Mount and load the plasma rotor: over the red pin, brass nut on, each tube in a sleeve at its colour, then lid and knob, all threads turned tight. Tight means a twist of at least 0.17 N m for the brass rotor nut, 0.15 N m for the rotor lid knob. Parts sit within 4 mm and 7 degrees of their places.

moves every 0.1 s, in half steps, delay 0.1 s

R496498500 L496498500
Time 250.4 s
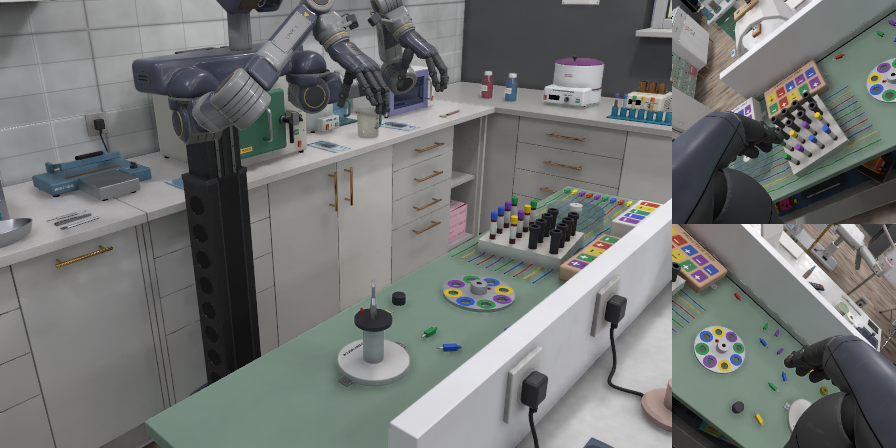C522 R515563584500600500580500440096t515488623i521606624m504606625r487607622l472604602e453551547 L555564654500600500420500559096t515512623i521394624m504394625r487393622l472396602e547567723

hold
Li501500500r500511501l500502501
Li502500500m501500500r500542494l502524507
Li502500500m502500500r502563467l506554496
Lr503551448l507561468
Ll505539455
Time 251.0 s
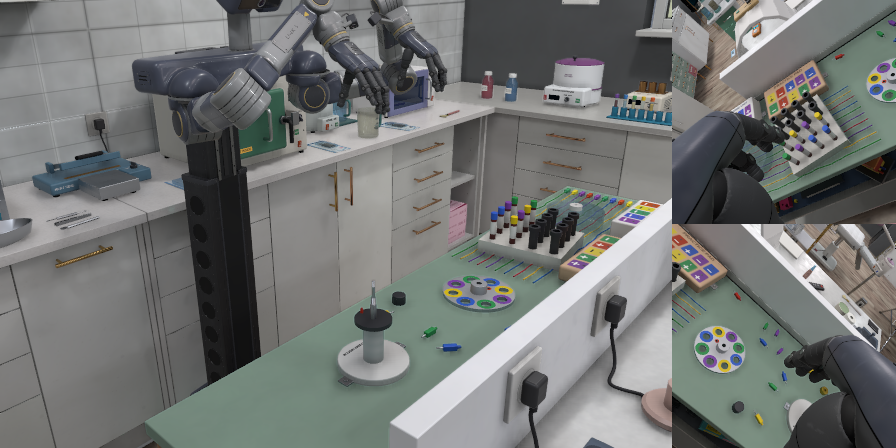C522 R515563584500600500580500440096t515488623i521606624m504606625r487607622l472604602e453551547 L555564654500600500420500559096t515512623i523395624m505394625r488449603l476437606e547567723

Ll501511465
Ll500499484
Lr500500495l500499494
Ll501500497
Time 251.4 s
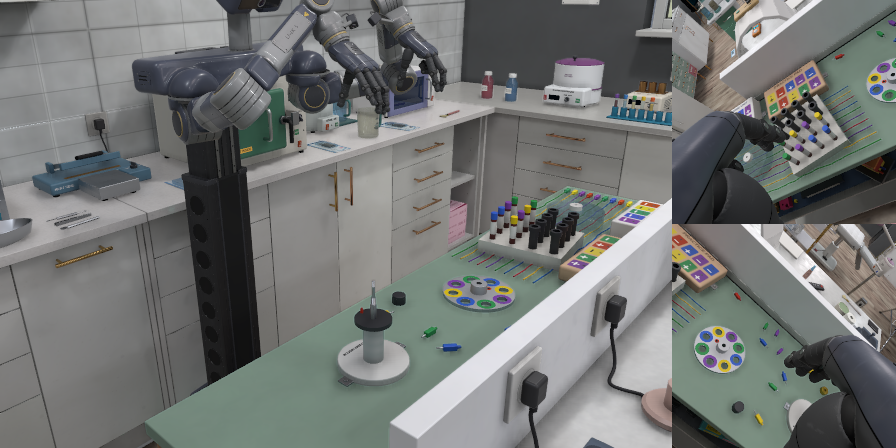C522 R515563584500600500580500440096t515488623i521606624m504606625r487607622l472604602e453551547 L555564654500600500420500559096t515512623i523394624m506394625r490460570l478461562e547567723

Ri501500500r500489501l500498501
Ri502500500m501500500r500458494l502476507
Ri502500500m502500500r502437467l506446496
Rm502500500r503449447l507439468
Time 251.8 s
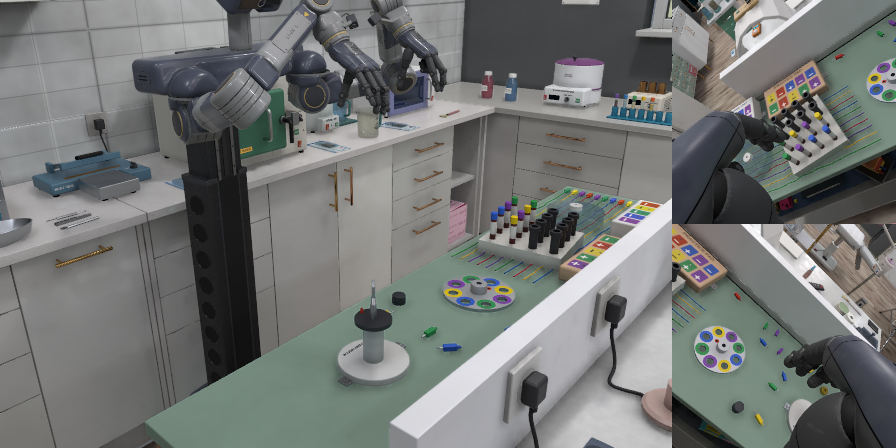C522 R515563584500600500580500440096t515488623i522605624m504606625r487577620l473589608e453551547 L555564654500600500420500559096t515512623i523394624m506394625r490460567l479461560e547567723

Rr502476456l505461455
Rr501496479l501488464 Lr500499500
Rl500500486
Rr500500498l501500497
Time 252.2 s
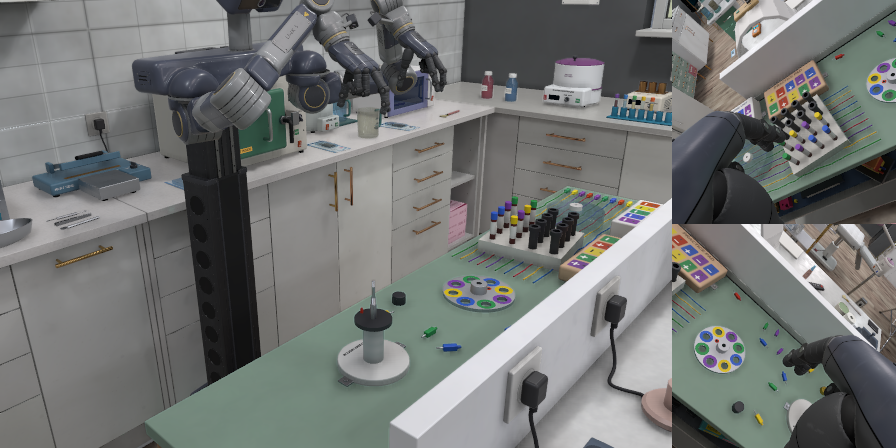C522 R515563584500600500580500440096t515488623i523606624m506606625r490539570l478538564e453551547 L555564654500600500420500559096t515512623i523394624m506394625r490460566l479461560e547567723

R498494500r500501496l501501497 L498494500
R498482500r500500498l501500498e500484500 L498480500e500482498
R496464500r500500498l500500498e500468500 L496464500e502466498
R496452500r500501499l500500499e500458500 L494452501e501456496
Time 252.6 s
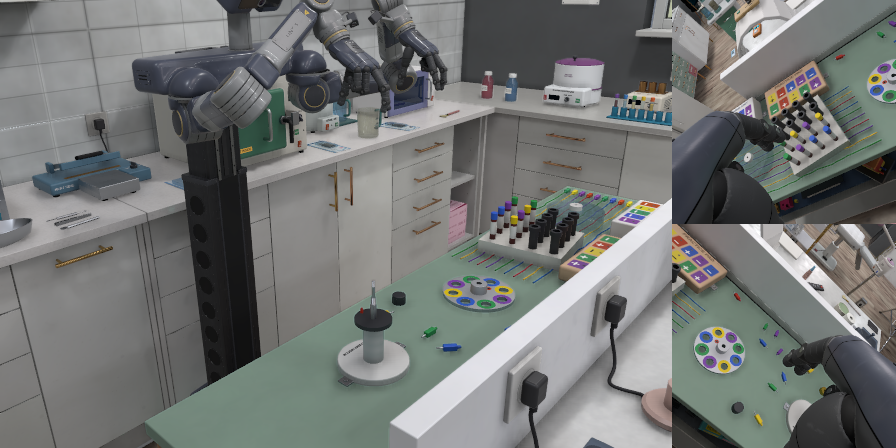C522 R515560584500600500580500440096t515488623i523606624m506606625r490539567l479538561e453547547 L555561654500600500420500559096t515512623i523394624m506394625r490460567l479461560e547563723

R496452500r500501499e500458500 L494452501e501456496
R496456499l500501499e500460500 L496456499e500458498
R496464499e500466498 L498462498e500462500
R496466500e500466498 L498466500e500466500
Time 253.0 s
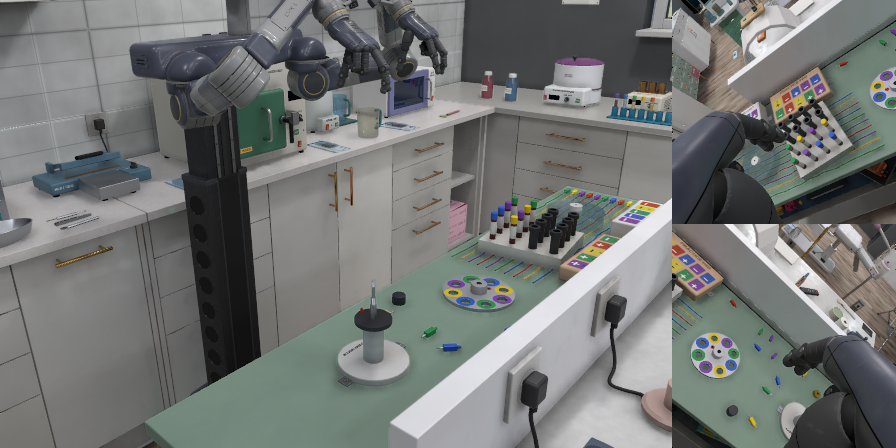C522 R515549584500600500580500440096t515488623i523606624m506606625r490540566l479539560e453538547 L555551654500600500420500559096t515512623i523394624m506394625r490460567l479461560e547553723

R498474500e500470496 L498474500e500474502
hold
R496498500 L496498500
hold
